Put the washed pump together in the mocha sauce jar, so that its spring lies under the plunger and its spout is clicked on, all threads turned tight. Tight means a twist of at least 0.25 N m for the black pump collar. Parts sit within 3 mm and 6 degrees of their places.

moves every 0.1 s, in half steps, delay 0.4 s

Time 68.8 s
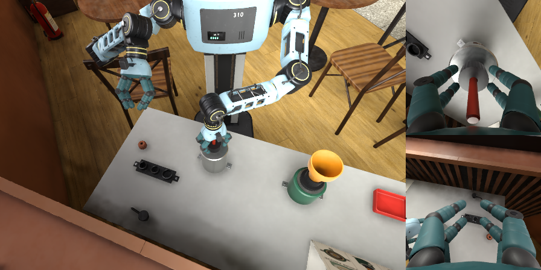C559 R441644363489567427401500515023t519480631i519520631m481520631r481480631e396653436 L500701359500600500586500551052t518534631i519466631m481466631r481534631e567655396

L503498504500362500500
L503498504500362500500
L502500502498362500500
L502500502498386500500
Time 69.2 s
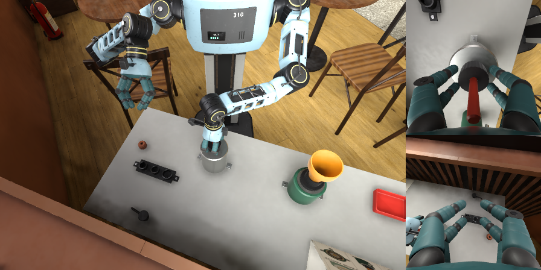C559 R441644363489567427401500515023t519480631i519520631m481520631r481480631e396653436 L500702359500600500525500597052t518534631i519466631m481466631r481534631e566657397

L502500502498426500500
hold
hold
hold
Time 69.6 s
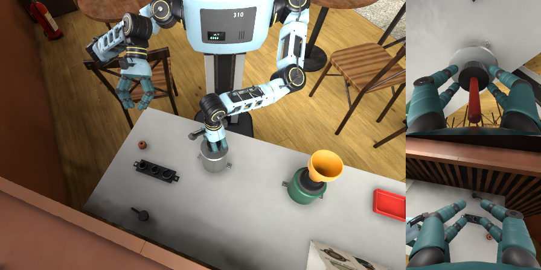C559 R441644363489567427401500515023t519480631i519520631m481520631r481480631e396653436 L500701359500600500449500586052t518534631i519466631m481466631r481534631e564661398

hold
L503498504500504500500t500495500i500505500m500505500r500495500
L503498504500506500500
L502498502500506500500t500495500
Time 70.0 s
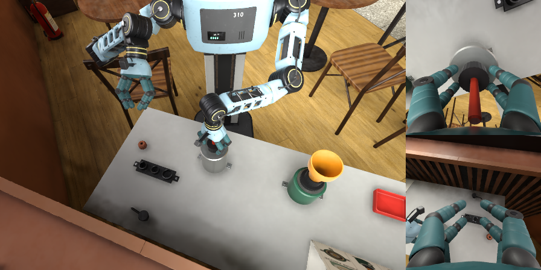C559 R441644363489567427401500515023t519480631i519520631m481520631r481480631e396653436 L500702359500600500424500565052t518534631i519466631m481466631r481534631e564663399

L502500502500508500500t500495500i500505500m500505500r500495500
L500500502500516500500t500499500i500501500m500501500r500499500
L502500502500530500500t500493499i500511498m500511498r500489498e503490495
L502498502500564500500t500485496i500523493m500523493r500477493
L502498502500598500500t500479492i500532487m500532487r500468487
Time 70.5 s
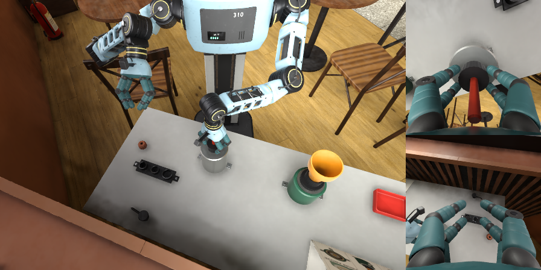C559 R441644363489567427401500515023t519480631i519520631m481520631r481480631e396653436 L500701359500600500426500567043t518530631i519470631m481470631r481530631e564662399

L502498502500624500500t500483494i500526490m500525490r500474490
L502498502500634500500t500487496i500520493m500520493r500479493
L502498502500638500500t500490498i500517495m500517495r500482495
L502498502500638500500t500491498i500515496m500515496r500484496e509476491
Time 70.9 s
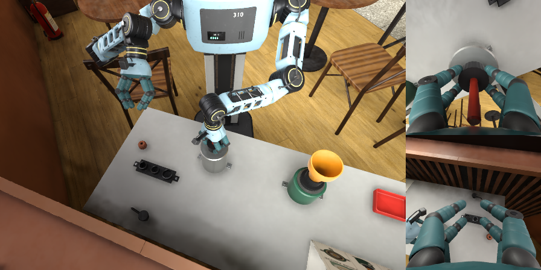C559 R441644363489567427401500515023t519480631i519520631m481520631r481480631e396653436 L500702359500600500438500578035t518526631i519475630m481475630r481526630e564661398

L502498502500638500500t500492498i500514496m500513496r500486496
L503498504500638500500t499492498i500513496m500512496r500487496
L503498504500638500500t499493499i500512497m500511497r500487497
L502498502500640500500r500488497
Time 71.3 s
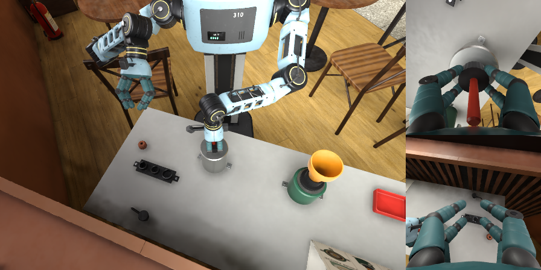C559 R441644363489567427401500515023t519480631i519520631m481520631r481480631e396653436 L500702359500600499505501600034t519525630i519475630m481475630r481526630e565659397

L502498502500640500500i500512497
L504498501500638498500i500511497
L504498501500638498500t500494498m500510497r500489497e501478494
L502498502500638500500i500510497r500490497
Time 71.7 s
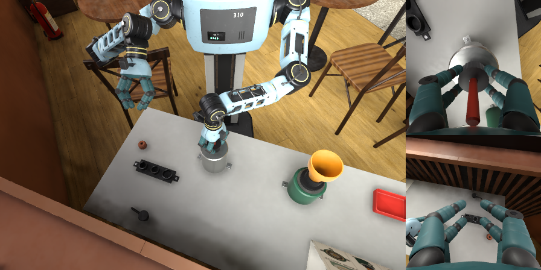C559 R441644363489567427401500515023t519480631i519520631m481520631r481480631e396653436 L499702359500600499574501567035t519526630i519475631m481475630r481526630e567656396

L504498501500638500500t500495499m500509498r500490498
L502498502500638500500t500494499i500511497m500511497r500489497
L502498502498640498500t500493499i500513497m500513497r500487497
L502498502498640498500i500514496
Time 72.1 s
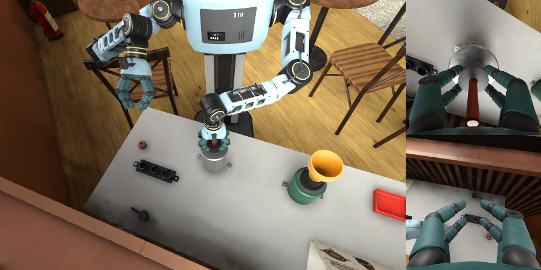C559 R441644363489567427401500515023t519480631i519520631m481520631r481480631e396653436 L499702359500600500600500495035t519526630i519475631m481475630r481526630e568653395

L502498502500640500500i501513497r501488497
L502498502500638500500t499494498i501512497m501511497r501489497e502484498
L502498502500638500500t499495498i501510497m501510497r501491497
L502498502498638500500t499496499i501509498m501509498r501492498
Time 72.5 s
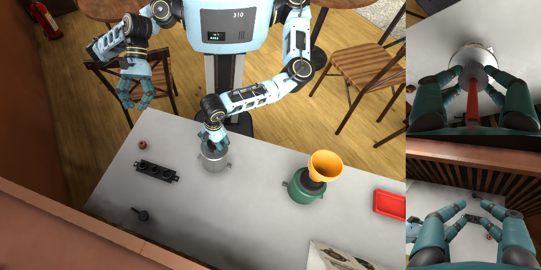C559 R441644363489567427401500515023t519480631i519520631m481520631r481480631e396653436 L499702359500600500567500426035t519526630i519474631m481474631r481526630e568651394

L502498502498638500500i501510498m501510498r501491498
L502498502498632500500t500493499i501513497m501513497r501488497
L502498502498596500500t500492498i501514496m501514496r501487496
Li501514496m501513496r501487496
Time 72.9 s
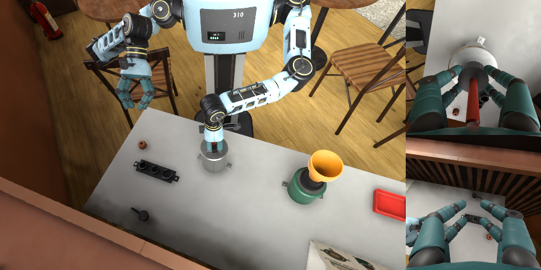C559 R441644363489567427401500515023t519480631i519520631m481520631r481480631e396653436 L500702359500600500494500400035t519526630i519474631m481474631r481526630e568649394

L502498502500520500500i501513497m501512497r501488497
Lt500494499i501512497m501511497r501488497
hold
Li501511497m501511497r501489497
